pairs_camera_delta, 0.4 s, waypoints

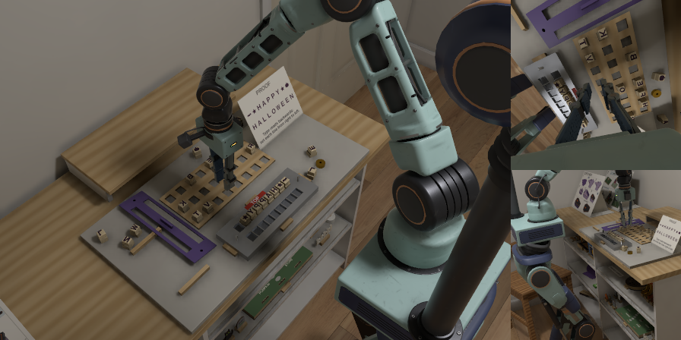R -75 19 1307, 2 66 75, -66 -55 50, 24. Base. Camera 1095, -2 -66 -76

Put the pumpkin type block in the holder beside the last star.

position x=-82 y=-100 z=+104 rotation rx=+0.4 ry=+8.0 rz=+10.1 grip=-1 | base forward=+0 left=+0 turn_left=+0.0
